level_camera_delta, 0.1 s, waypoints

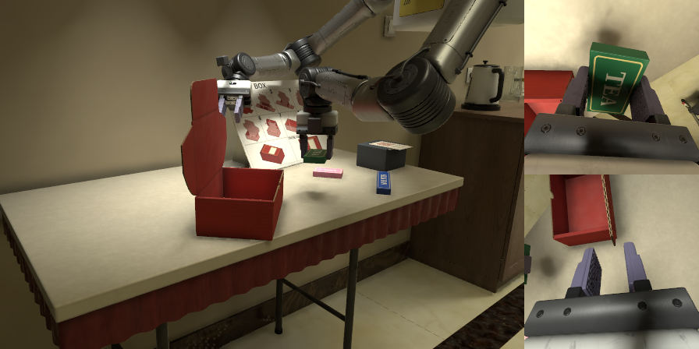R -83 140 1089, -10 64 -76, -99 0 13, 31. L 139 225 1023, 3 100 -1, 96 -3 -28, 52. Base. Camera 338, 0 27 96, 100 -1 0

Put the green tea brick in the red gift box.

R500500500 L439495456500501500496 B500500500
